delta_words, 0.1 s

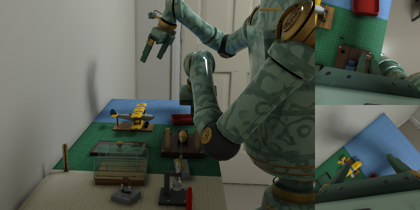R -19 194 1491, -40 89 23, 51 1 86, 110. L 130 354 1209, 4 90 43, 100 0 -9, 11. Base. Camera 429, 0 25 97, 100 -1 0

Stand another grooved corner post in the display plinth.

R right 0 L right 1 down 5 tipright 1 close 11 B500500500
